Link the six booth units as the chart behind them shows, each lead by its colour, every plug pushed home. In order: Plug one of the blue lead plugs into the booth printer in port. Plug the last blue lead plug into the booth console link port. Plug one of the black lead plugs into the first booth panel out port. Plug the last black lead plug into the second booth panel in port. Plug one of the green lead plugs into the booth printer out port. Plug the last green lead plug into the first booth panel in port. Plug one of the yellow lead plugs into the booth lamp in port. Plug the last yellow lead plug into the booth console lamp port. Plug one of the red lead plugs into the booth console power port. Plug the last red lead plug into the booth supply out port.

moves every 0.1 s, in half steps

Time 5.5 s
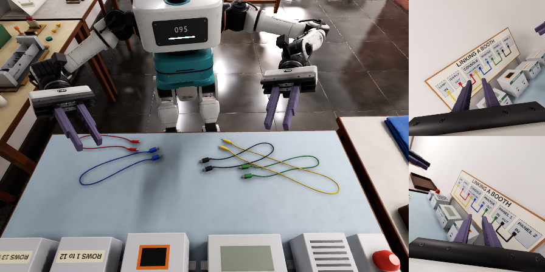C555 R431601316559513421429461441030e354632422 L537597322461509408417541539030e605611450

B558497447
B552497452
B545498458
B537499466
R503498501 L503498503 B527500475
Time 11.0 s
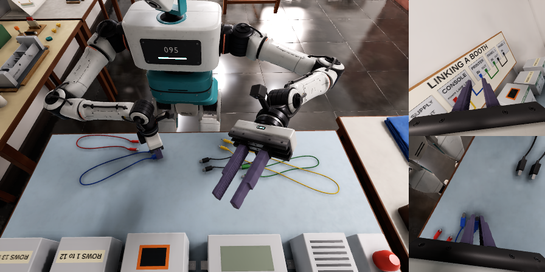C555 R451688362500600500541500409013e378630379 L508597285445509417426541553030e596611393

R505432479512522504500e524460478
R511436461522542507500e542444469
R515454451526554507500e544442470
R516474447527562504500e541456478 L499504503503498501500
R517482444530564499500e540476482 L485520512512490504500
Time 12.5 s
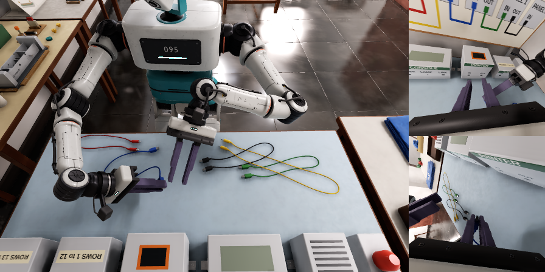C555 R464666319569569523434572479013e391624372 L476645316469566431409459501030e567627370

R510490464504536483500 L437592559535486546500
R506494483503518490500 L448574548527490541500
R502498495500506496500 L463554536517494532500e506548528
L481528518507498517500
L495508504
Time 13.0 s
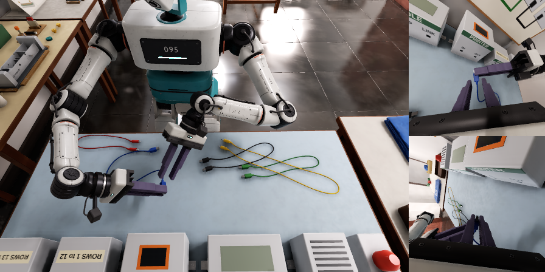C555 R466665315575564515437577488013e387627375 L466660325455566440425436486030e566643376

hold
hold
L495512491
L488522481
L486522480
L489518483
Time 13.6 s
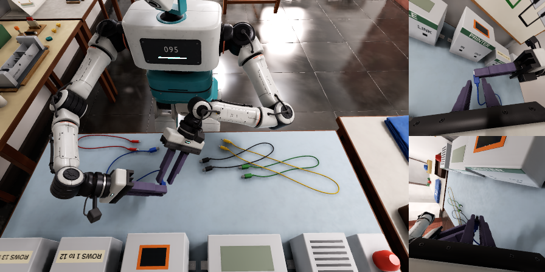C555 R465665315575564515437577488013e387627375 L464664322455566440424436486030e564644376

L491512488
L495508493
hold
hold
L500500500500500500470
hold
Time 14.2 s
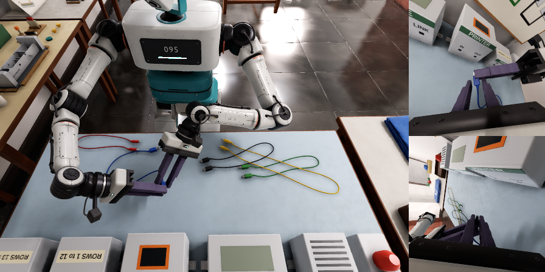C555 R465665315575564515437577488013e387627375 L463666320455566440424436486030e563645376

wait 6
R500500500500500500517
hold
hold
hold
hold
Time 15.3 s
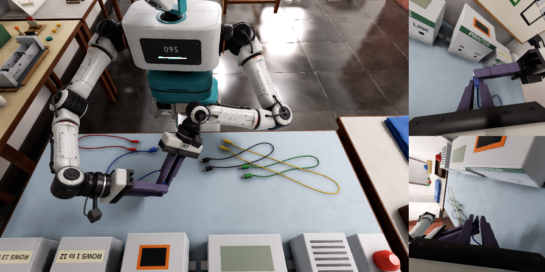C555 R466665315575564515437577488030e387627375 L463666320455566440424436486016e563645376

hold
R489490498
R466472496501502502500
R458470503498510507500
R467486521499522513500
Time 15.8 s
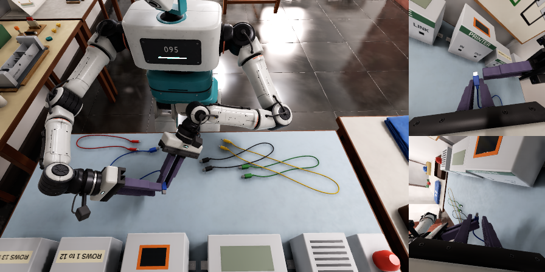C555 R460661315574566512435575490030e382625376 L463666320455566440424436486016e563645376

R475500535499532520500
R480504542500536522500 L502500499499500498500
R484508553501542525500 L508506493502502489500
R486516563505550530500 L516514485504506477500
R487522572510556532500 L525526477506510461500
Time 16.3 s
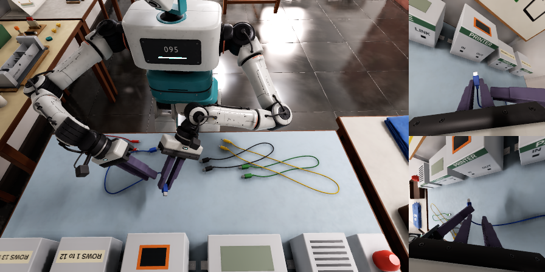C555 R454663328556582486420557519030e362622388 L465668319460571442419443487016e561643374

R487522576516560535500 L534534467508514448500
R485522577519562533500 L540538461508516443500
R487522576522562530500 L542538458505514442500
R487522578528562528500e542476464 L534538450502512450500e451464474
R486524579531562524500e546480465 L526538440501510463500e456474481
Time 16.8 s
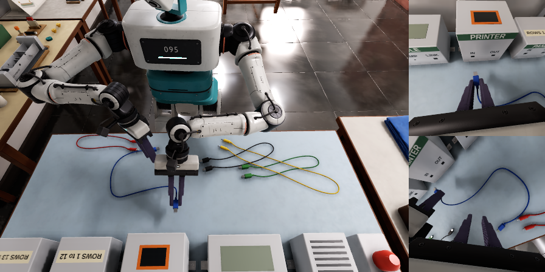C555 R450669349517597481435525571030e367614383 L475678307494586450400491497016e549632365

R485532583532560522500 L515534440501506480500e469490491
R485540589533556517500 L504526449
R487546576521538511500 L498514468
R491550555510516503500 L498506488
R495534530 L499500498
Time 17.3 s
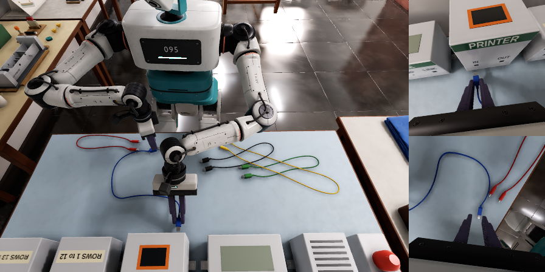C555 R446680370500600500468500595030e372618380 L477684296500587451400500500016e543631364

R500512511
hold
hold
L495500491
L492500484
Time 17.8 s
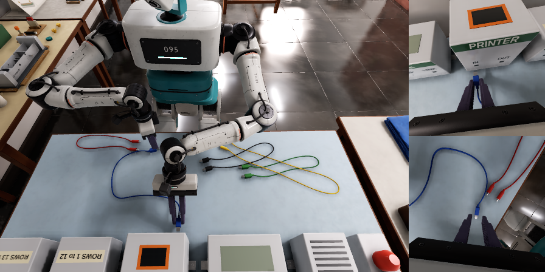C555 R446682371500600500468500595030e372619380 L476684296500587450400500500016e543631364

L491498482
L493498483498500501500
L499500486
L499500487
L499500487
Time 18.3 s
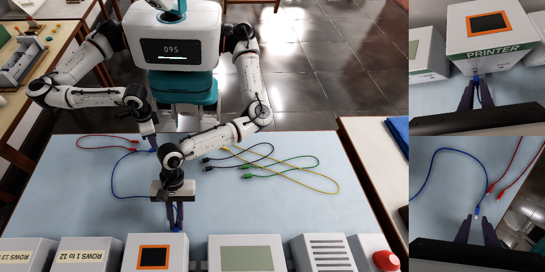C555 R446682371500600500468500595030e372619380 L475684291500587450400500500016e540630363

L500500489
hold
L500500496
hold
hold
L500500489
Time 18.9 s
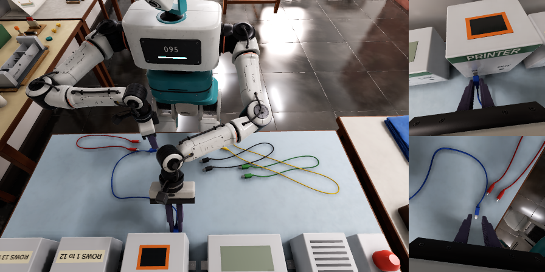C555 R446682371500600500468500595030e372619380 L475684290500587450400500500016e539630363

L500500483
L501500480
L500500478
L500500478
hold
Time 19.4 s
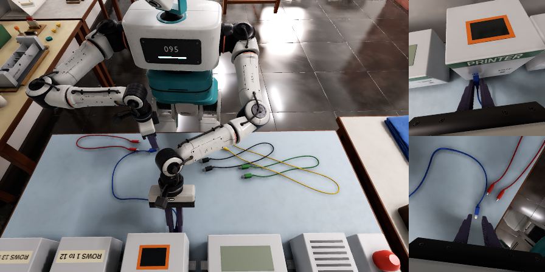C555 R446682372500600500468500595030e372619380 L475684288500587451400500500016e537629363

hold
L500500496
L500500504
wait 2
L500498504500500500514
hold
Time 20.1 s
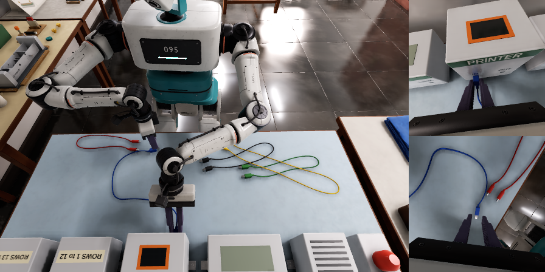C555 R446682371500600500468500595030e372619380 L475684288500587450400500500016e538630363

hold
hold
hold
hold
R500504500501500502495 L501498502
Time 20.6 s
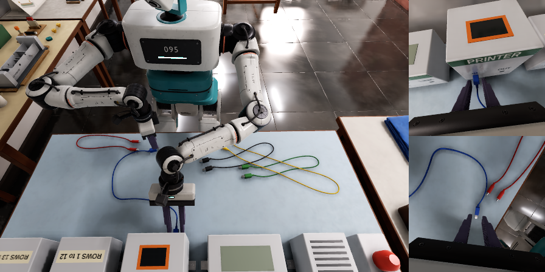C555 R446682371500600500468500595030e372619380 L475684288500586450400500500030e538630363

R500520500501502502500 L501482513
R504538499 L503460525
R504542499 L516444541500500506500e548482501
R502538499 L533440556499500515500e579488510
R500524500497502499500 L554456563501502525500e612504529
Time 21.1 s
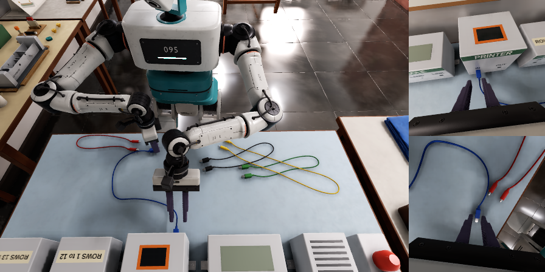C555 R447691371500600501468499595025e373623380 L479672297495586449400494500030e549627364

R500512500498502501475 L570472565502504533500
R500504500500500500500 L579480564503504535500
L579482564503504535500
L579482564504506537500
L579480566504506537500
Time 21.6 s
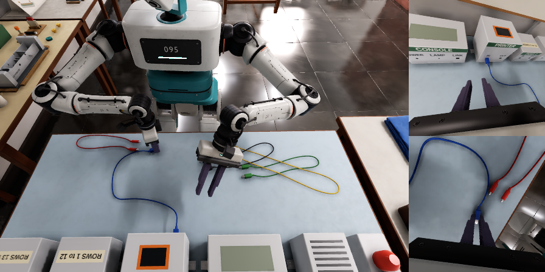C555 R447692371500600500469500595013e373624381 L500666315465580451408462504030e586631385

L577480566504504537500
L573482562503504535500
L559484548503504529500
L544486535502502521500
L524492517
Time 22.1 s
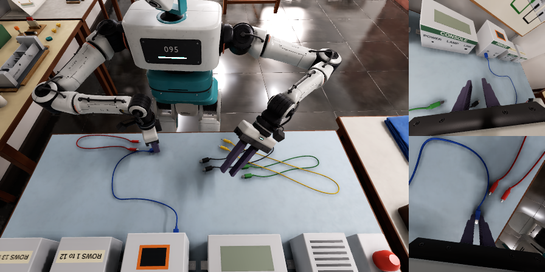C555 R447692371500600500469500595013e372624381 L517661330442567453423437505030e607618417

L508498503501502504500
hold
L500502500500500500500
hold
hold
